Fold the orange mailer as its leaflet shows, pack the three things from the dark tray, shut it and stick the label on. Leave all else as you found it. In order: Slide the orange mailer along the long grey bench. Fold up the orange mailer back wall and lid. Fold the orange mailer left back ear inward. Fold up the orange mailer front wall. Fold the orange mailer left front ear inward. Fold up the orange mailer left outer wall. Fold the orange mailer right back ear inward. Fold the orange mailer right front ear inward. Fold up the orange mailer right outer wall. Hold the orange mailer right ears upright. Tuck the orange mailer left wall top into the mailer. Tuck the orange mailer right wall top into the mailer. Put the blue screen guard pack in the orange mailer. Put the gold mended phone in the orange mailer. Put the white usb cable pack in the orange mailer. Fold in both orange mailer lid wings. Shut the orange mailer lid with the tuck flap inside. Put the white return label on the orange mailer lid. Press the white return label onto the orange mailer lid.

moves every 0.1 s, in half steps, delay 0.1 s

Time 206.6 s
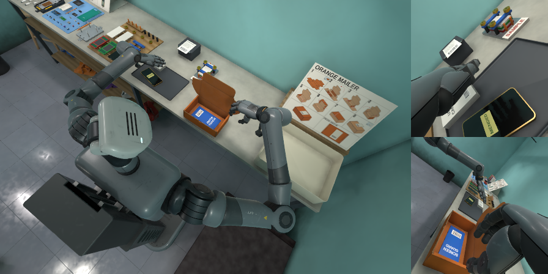C564 R553685368481597517430475566035t517521624i526573625m506573625r485573621e579668260 L434727470500600500426500432028t558397574i533358598m506347602r478355597e374686377

L500500500
Lt502501501i500499499
Lt518516510i499506507m500505505r500502502
Lt522544528i498517516m500515513r501509509
Lt503573542i497527521m500531519r502520517
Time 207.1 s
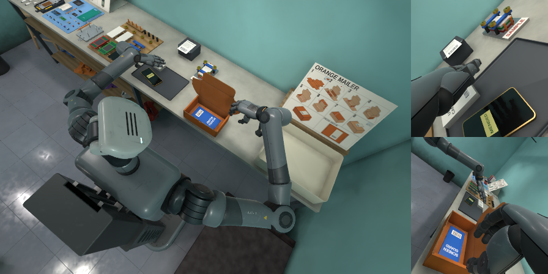C564 R553685368481597517430475566035t517521624i526573625m506573625r485573621e579668260 L434727470500600500426500432031t563400576i533359599m506348603r478356597e374686377

Lt461588540i497526517m500533515r503525518
Lt445572523m500527509r503528515
Lt457543506i499511505m500516504
Lt480520498
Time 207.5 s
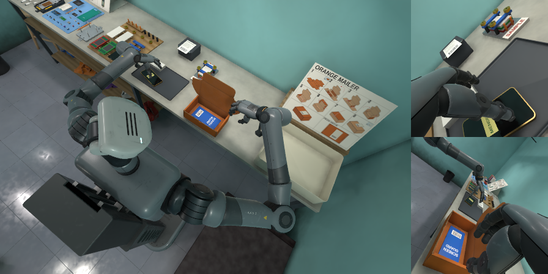C564 R553685368481597517430475566035t517521624i526573625m506573625r485573621e579668260 L434727470500600500426500432088t544491625i530388621m506385623r481383618e374686377

Lt488510497
Lt492505498m500501500
hold
L500500500t498496501i499508501m500504499r500504500
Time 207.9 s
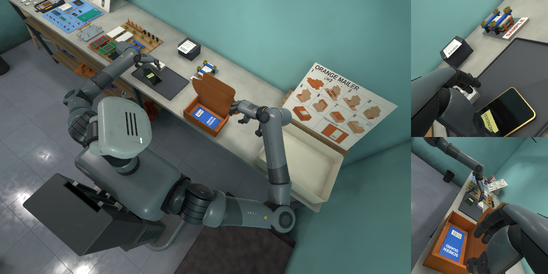C564 R553685368481597517430475566035t517521624i526573625m506573625r485573621e579668260 L434727470500600500426500432096t519512622i529394623m506393625r482393621e374686377

L500504500t499490502i499509502m500509500r501509500
L500506500t499490501i499508501m500511500r501511500
L498508499i500505500m500506500r500505500
L498510499t500501500i500499500m500501500r500504500
